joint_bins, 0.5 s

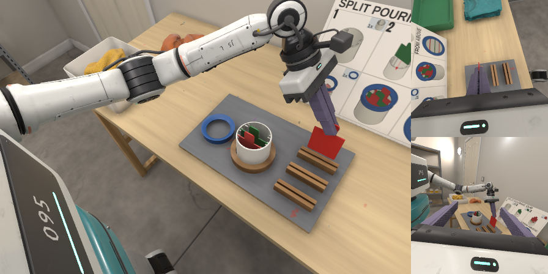R joints 6 39 37 113 -55 91 -44, 374 -272 1163, 31 95 -7, 95 -31 1, 128. L joints 66 8 -44 60 -113 84 -39, 619 -17 962, 13 -53 -84, -97 -24 0, 2. Torso joints 379. Base. Camera 243 -159 1424, 27 53 -80, 80 -59 -12

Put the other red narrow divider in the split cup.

128 128 128 128 128 128 128 255 124 164 146 190 144 164 152 0 128 128 128 128
